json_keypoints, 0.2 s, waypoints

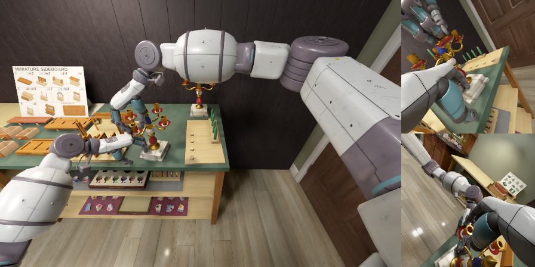R 734 7 224, 1 0 -100, 5 100 0, 23, tips 21 36 153, 34 80 154, 9 80 155. L 770 41 42, 13 -34 -93, -30 88 -36, 61, tips 22 -17 153, 30 -99 154, 6 -99 154. Base. Head -24 40. Camera 218 -35 560, 71 -32 -64, -41 -91 0
{"right": {"points": [732.8, 7.3, 344.3, 733.1, -14.0, 224.3, 735.1, 28.9, 224.3], "thumb": [20.7, 36.4, 153.0], "index": [33.6, 79.9, 154.3], "middle": [9.4, 79.7, 154.6]}, "left": {"points": [754.1, 81.0, 154.4, 757.7, 76.5, 27.8, 781.7, 4.7, 57.0], "thumb": [21.5, -17.3, 153.2], "index": [29.7, -98.6, 154.1], "middle": [5.8, -98.9, 154.2]}, "base": [0.0, 0.0, 0.000], "head": [-0.422, 0.690]}

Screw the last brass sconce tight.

{"right": {"points": [736.4, 8.4, 342.4, 740.9, -8.3, 222.3, 731.2, 25.9, 222.5], "thumb": [21.7, 40.4, 153.0], "index": [33.6, 76.4, 154.3], "middle": [9.4, 74.5, 154.6]}, "left": {"points": [757.0, 77.6, 139.7, 758.9, 70.9, 15.4, 779.1, 11.2, 36.7], "thumb": [21.5, -16.7, 153.2], "index": [29.6, -98.8, 154.1], "middle": [6.2, -89.5, 154.7]}, "base": [-0.1, -0.1, 0.000]}
